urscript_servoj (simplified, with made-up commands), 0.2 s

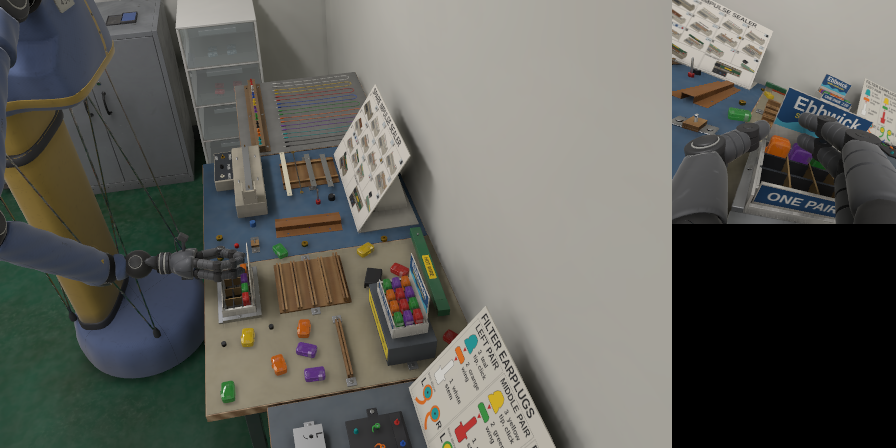R joints 15 65 -92 100 72 -7 126, 579 -466 73, 99 10 -9, 13 -94 33, 36, tips 0 -30 176, 15 28 178, -15 29 178. Torso joints 920. Base. Camera 889 -1562 1188, -2 74 -67, 100 0 -3
servoj([0.2675, 1.1271, -1.6056, 1.7521, 1.2553, -0.1144, 2.2025])
rq_move(195)
set_thumb([0.000, -0.030, 0.176])
set_index([0.015, 0.028, 0.178])
set_middle([-0.015, 0.029, 0.178])
set_torso([0.920])
set_base([0.000, 0.000, 0.0000])

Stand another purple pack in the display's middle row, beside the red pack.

servoj([0.2632, 1.1492, -1.6033, 1.7797, 1.2571, -0.1135, 2.1962])
rq_move(194)
set_thumb([0.000, -0.031, 0.176])
set_base([0.000, 0.000, -0.0001])
